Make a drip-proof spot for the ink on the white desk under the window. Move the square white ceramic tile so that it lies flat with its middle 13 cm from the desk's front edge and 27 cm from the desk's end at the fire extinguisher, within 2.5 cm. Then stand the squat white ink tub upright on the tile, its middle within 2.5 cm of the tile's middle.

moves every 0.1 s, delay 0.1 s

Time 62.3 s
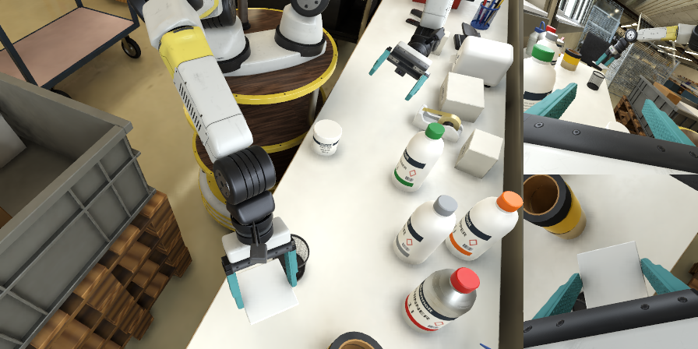C552 R502664304514593466407500463099e457564403 L589639441439507421422473557110e615548501

R493539475
R495544486
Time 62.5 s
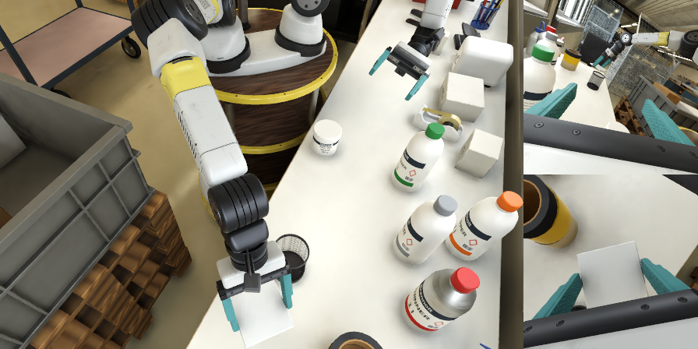C552 R500671297514593466407501463099e459575398 L589639441439507421422473557110e615548501

R498540494
R500534499
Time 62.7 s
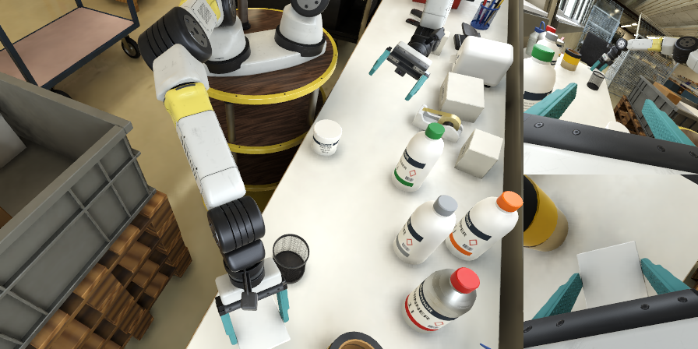C552 R499682294514593466407500463099e460584395 L589639441439507421422473557110e615548501

R500524501
R500516501
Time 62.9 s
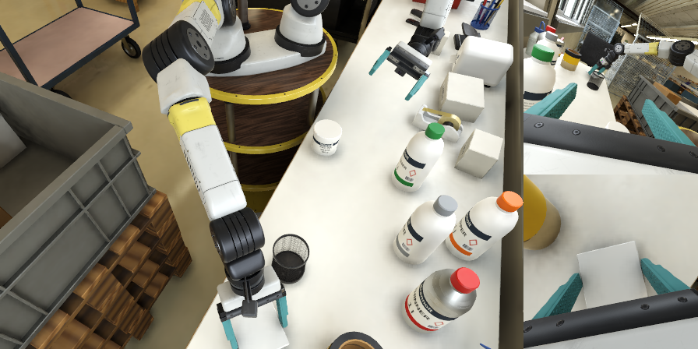C552 R499689294514593465407500463099e460590394 L589639441439507421422473557110e615548501

R500511501
R500508502
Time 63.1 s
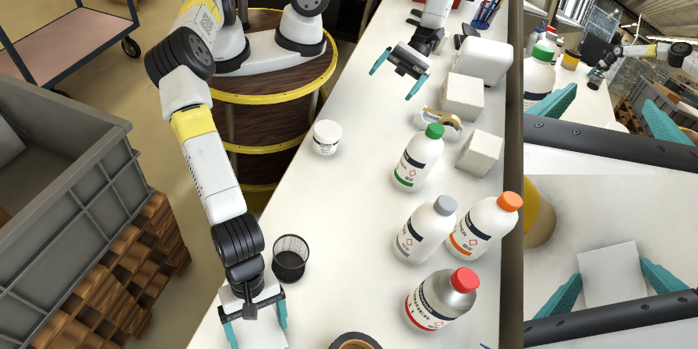C552 R499692294514593465407500463099e461592393 L589639441439507421422473557110e615548501

R500504502
hold
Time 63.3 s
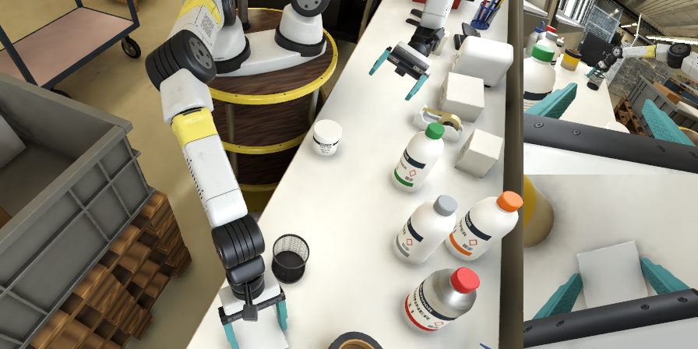C552 R499693294514593465407500463099e461593393 L589639441439507421422473557110e615548501

hold
R499500501500500500511
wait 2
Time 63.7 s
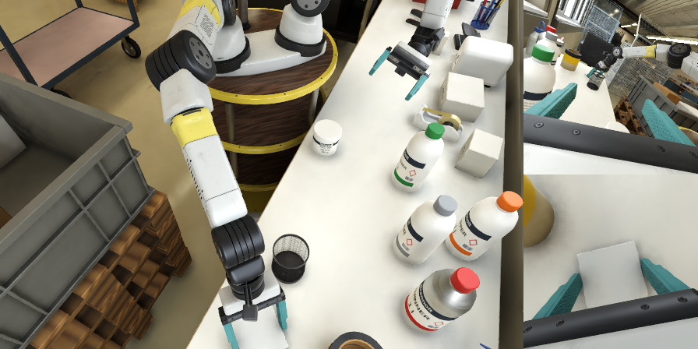C552 R499693294514593465407500463099e461594393 L589639441439507421422473557110e615548501

hold
hold
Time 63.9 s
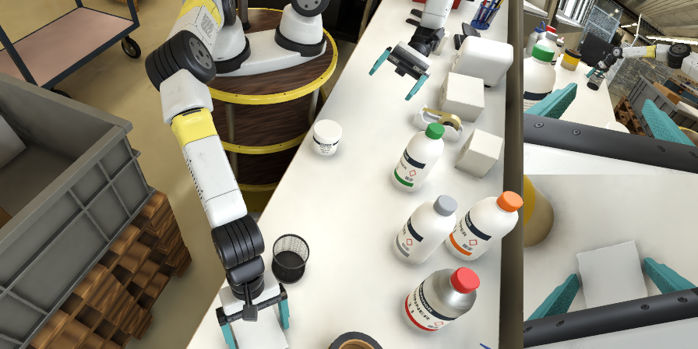C552 R499694294514593465407500463110e461594393 L589639441439507421422473557110e615548501

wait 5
R500499501
hold
hold
hold
R499492502
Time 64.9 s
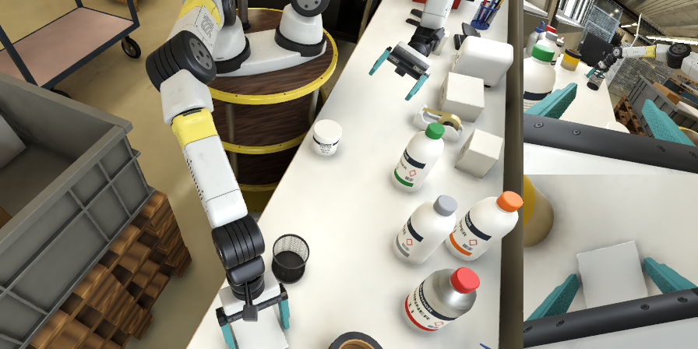C552 R499694294514593465407500463110e461594393 L589639441439507421422473557110e615548501

R499484503
R498474505
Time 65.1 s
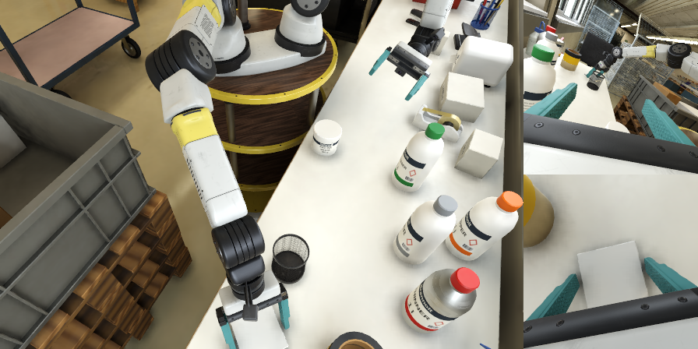C552 R499693294514593465407500463110e461593393 L589639441439507421422473557110e615548501

R497465507
R498457511e497466509
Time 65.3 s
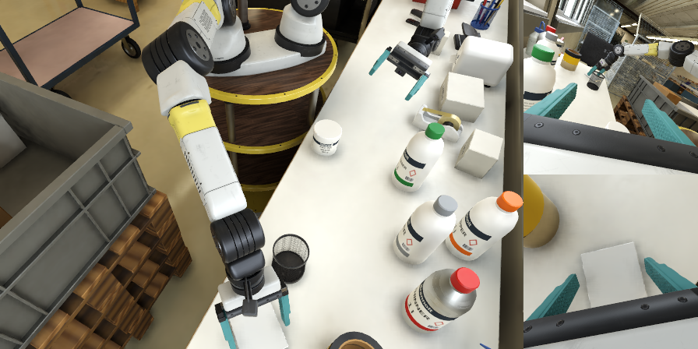C552 R499687295514593465407500463110e459588394 L589639441439507421422473557110e615548501

R500453517
R506456527
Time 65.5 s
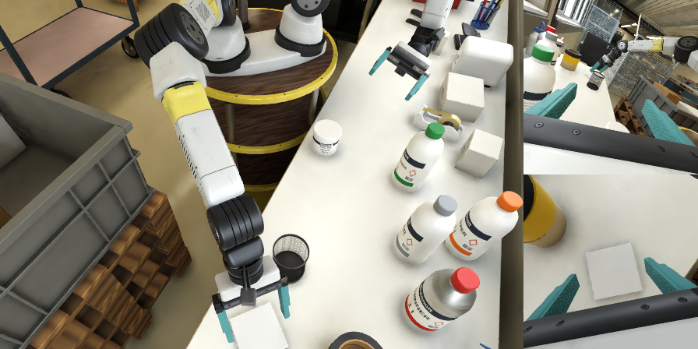C552 R498678297514593465407500463110e458580396 L589639441439507421422473557110e615548501

R510465537
R514475544501498500500
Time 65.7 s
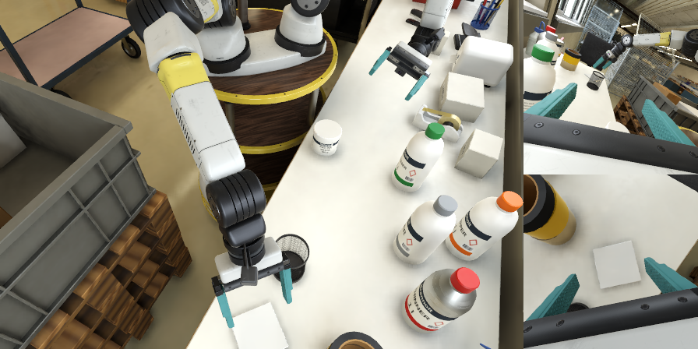C552 R500668302514592465407500463110e457570400 L589639441439507421422473557110e615548501

R516482548501495500500
R517485549500493500500
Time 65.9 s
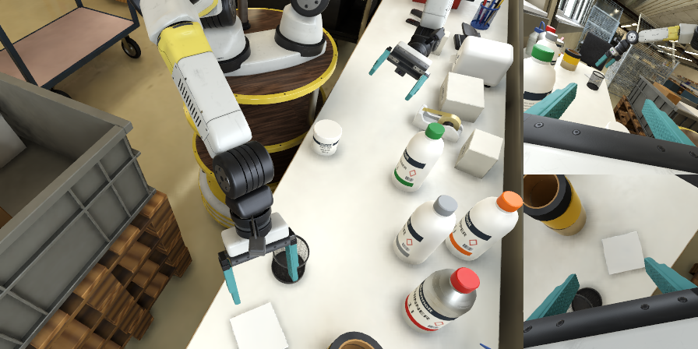C552 R503663312514593465408500462110e456559406 L589639441439507421422473557110e615548501

R518486550500492500500
R519486550501491500500
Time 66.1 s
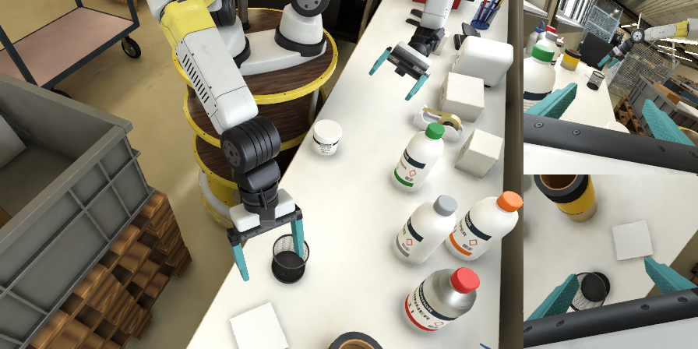C552 R507659323516592465410500457110e456551411 L589639441439507421422473557110e615548501

R519486550501490500500
R518486550501489500500
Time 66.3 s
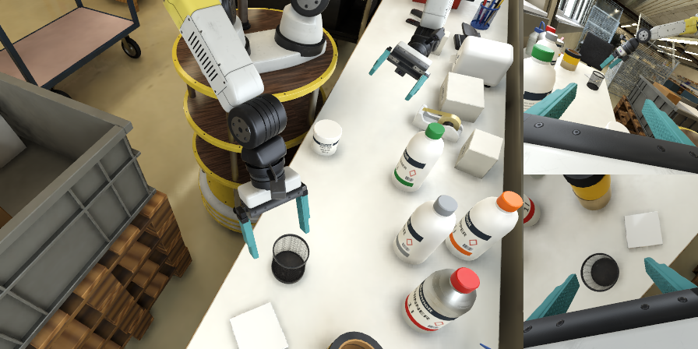C552 R511656334518593467413500452110e456544416 L589639441439507421422473557110e615548501

R518486550501489500500
R518487550501489500500
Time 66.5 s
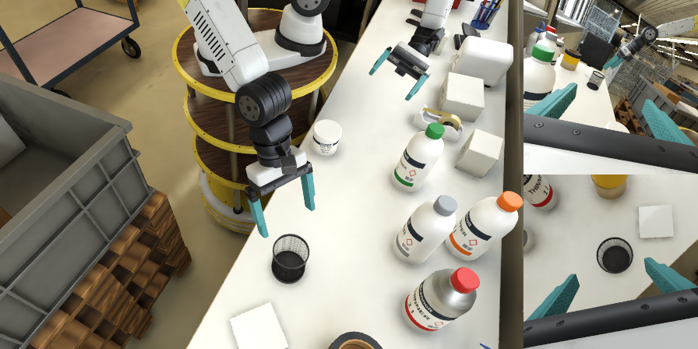C552 R515653344521593468417499445110e455539422 L589639441439507421422473557110e615548501

R518489550500489500500e502482521
R519493551500488499500e504484520
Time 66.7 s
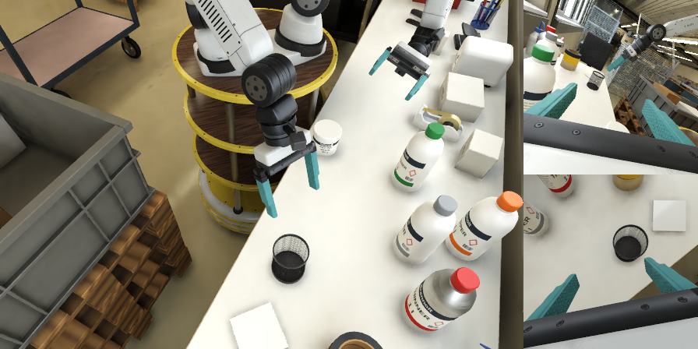C552 R519651355523593470422499438110e455534427 L589639441439507421422473557110e615548501

R519496551501488500500
R518499551501488500500
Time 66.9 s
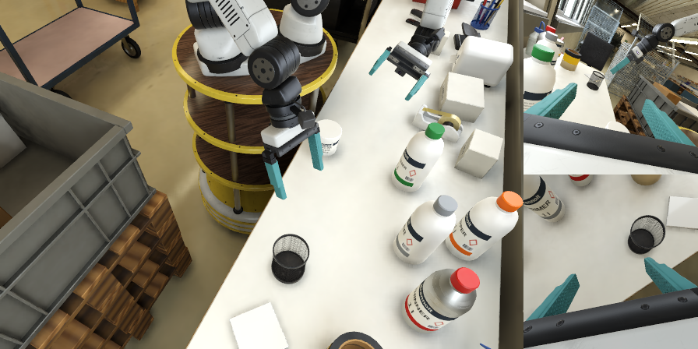C552 R523649367526592472428499431110e456530432 L589639441439507421422473557110e615548501

R519502551501488500500
R518504552501489500500
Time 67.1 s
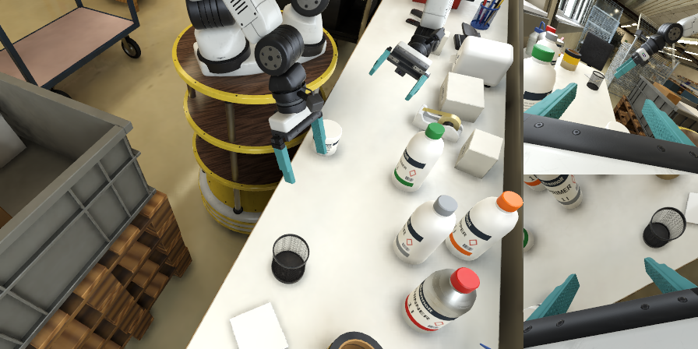C552 R528649378528593475434499425110e457527436 L589639441439507421422473557110e615548501

R518504552500490499500
R518504551500490499500
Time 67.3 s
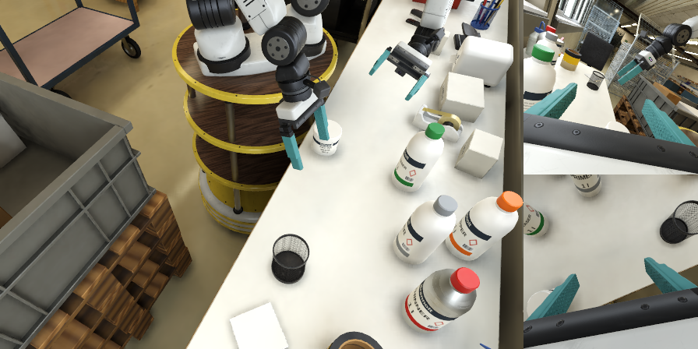C552 R532650389530593477441500419110e459525439 L589639441439507421422473557110e615548501

R518504551501491500500
R518505551501492500500
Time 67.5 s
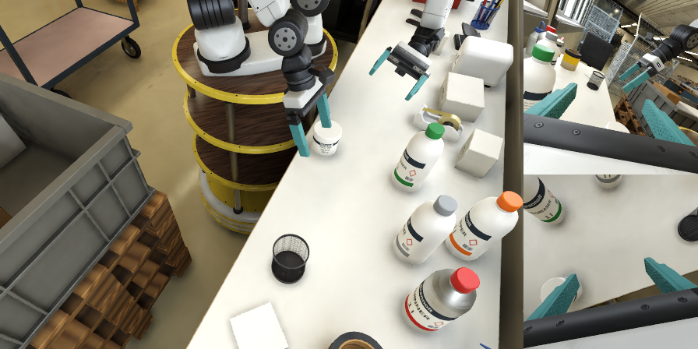C552 R536650400532592479447500415110e462522443 L589639441439507421422473557110e615548501

R518505551500492500500
R518508550500494500500e528494517
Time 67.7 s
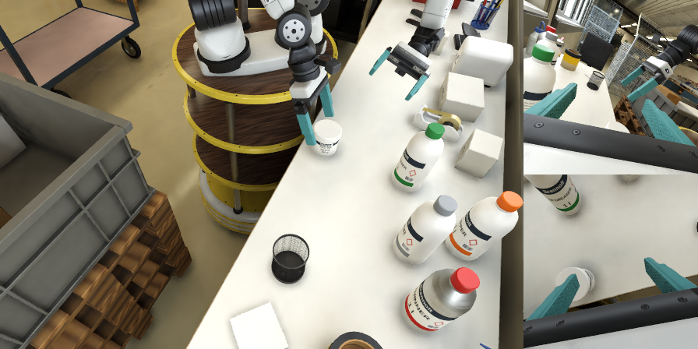C552 R540652411533593482452500412110e467520447 L589639441439507421422473557110e615548501

R517511546500497500500e532496515
R512514532e533499512
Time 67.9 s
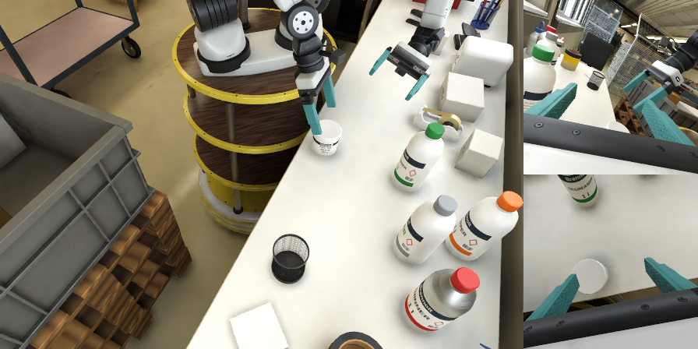C552 R545653422534593483457499410110e473519451 L589639441439507421422473557110e615548501

R506515517501499500500e528502506
R503515510e520506496
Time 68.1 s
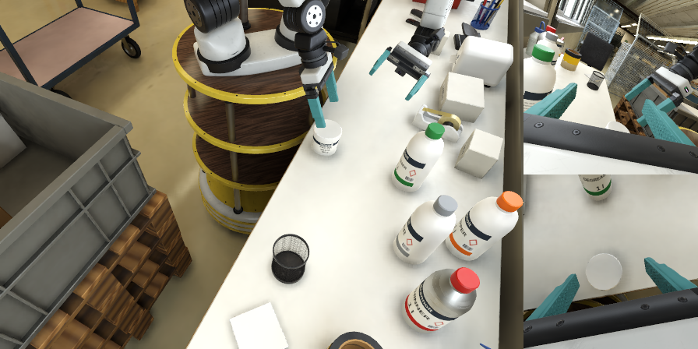C552 R548656430534593483458499409110e480518454 L589639441439507421422473557110e615548501

R503515508e512509484
R504514507
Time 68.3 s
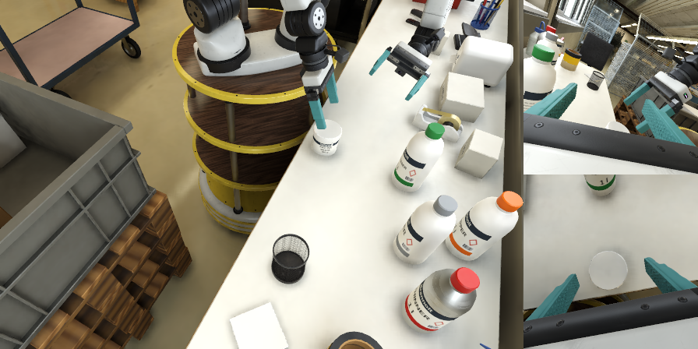C552 R549659432533593485458500409110e485519454 L589639441439507421422473557110e615548501

R503514504
R502512501
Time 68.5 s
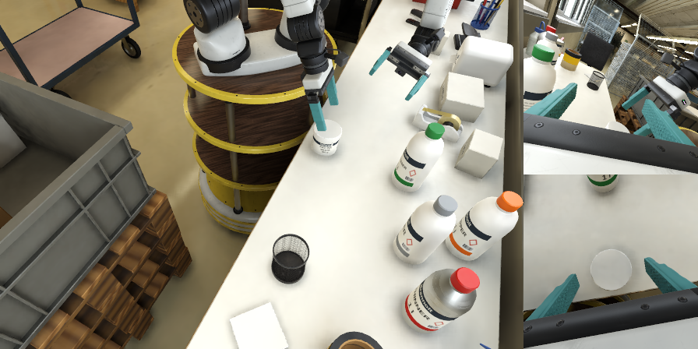C552 R550663433534593485458500409110e486522449 L589639441439507421422473557110e615548501

hold
hold
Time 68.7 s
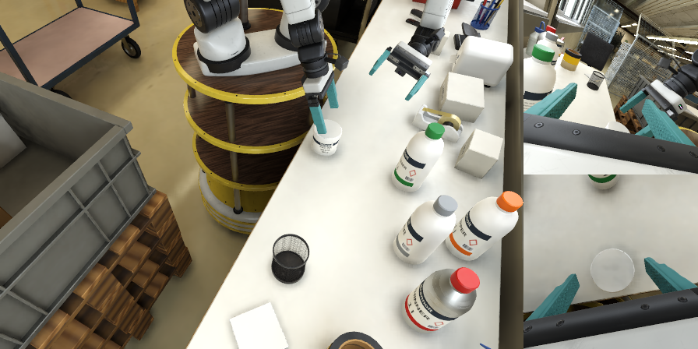C552 R550666434534593485458500409110e487524444 L589639441439507421422473557110e615548501

hold
hold
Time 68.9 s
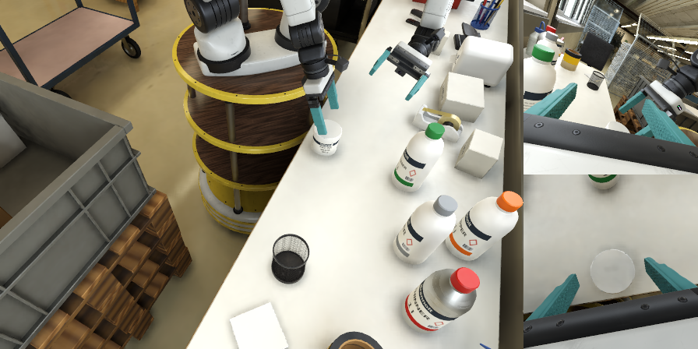C552 R551666434534593485458500409110e487525444 L589639441439507421422473557110e615548501

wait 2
R498500500
hold
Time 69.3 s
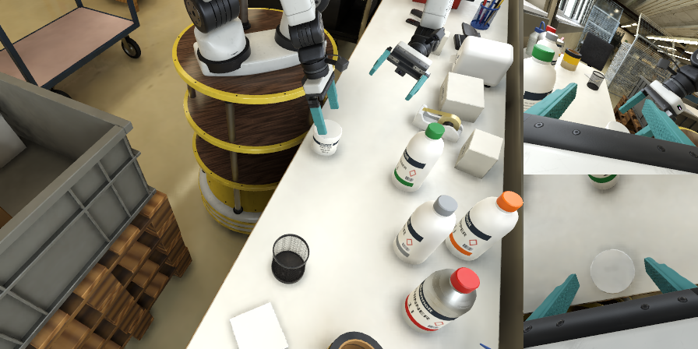C552 R551666434534593485458500409110e487525444 L589639441439507421422473557110e615548501

hold
hold
R500506501
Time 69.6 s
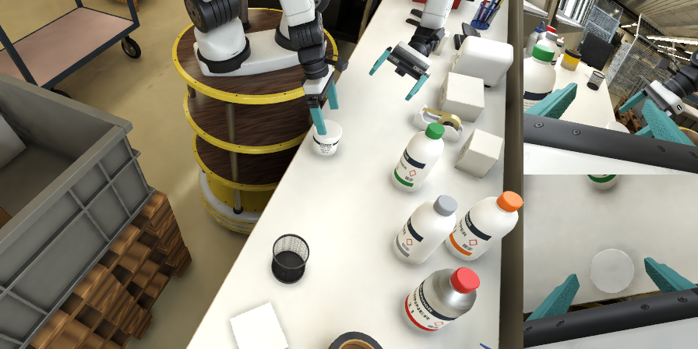C552 R550666433534593485458500409110e487525444 L589639441439507421422473557110e615548501

R501513501
R502520499
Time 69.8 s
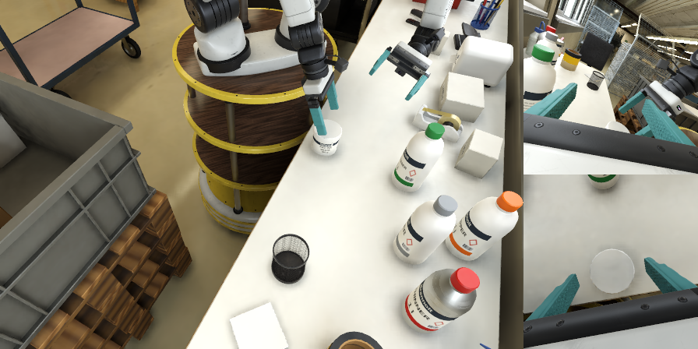C552 R551667434534593485458500409110e487526442 L589639441439507421422473557110e615548501

R503524499
R502521500
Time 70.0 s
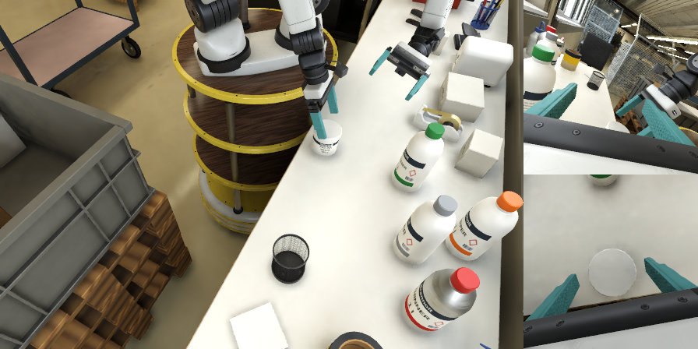C552 R551672433534593485458500409110e489530436 L589639441439507421422473557110e615548501

R501516500
R501512500499500499500
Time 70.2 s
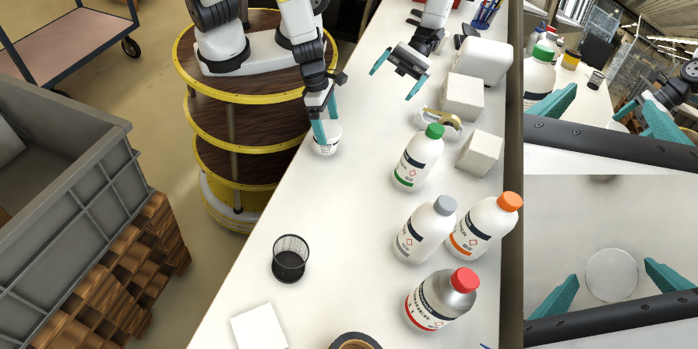C552 R552677433534593485458500409110e491535430 L589640441439507421422473557110e615548501

R500509500
R499505500
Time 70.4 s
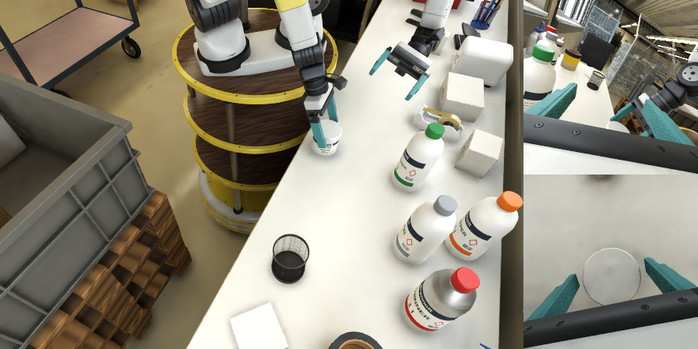C552 R553680433534593484458500409110e492539427 L589639441439507421422473557110e615548501

hold
hold
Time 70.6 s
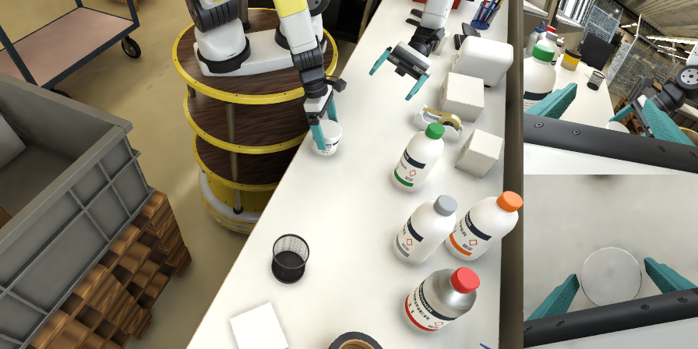C552 R553681433534593484458500409110e492540425 L589639441439507421422473557110e615548501

hold
R499499501500500500471
hold
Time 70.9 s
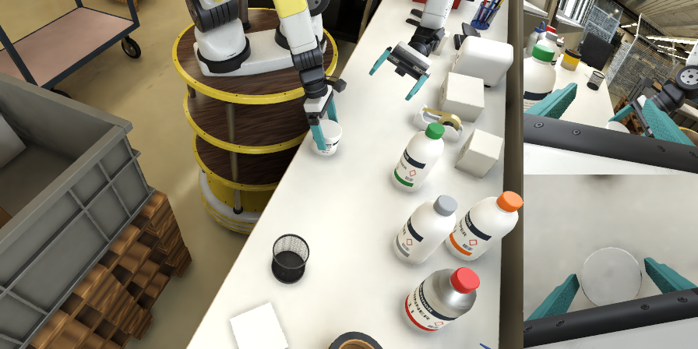C552 R553681433534593484458500409110e493540425 L589639441439507421422473557110e615548501

hold
R499500500
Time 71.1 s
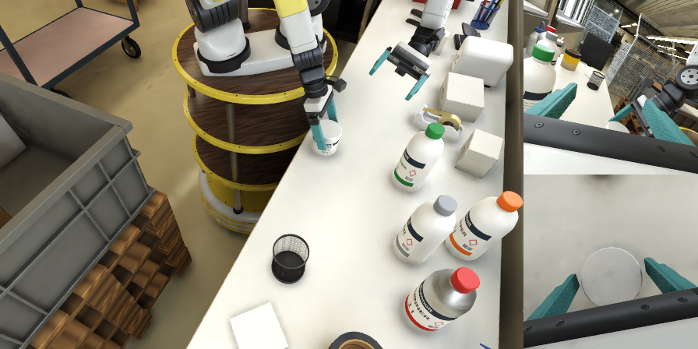C552 R553681433534593484458500409110e493540425 L589639441439507421422473557110e615548501

hold
hold
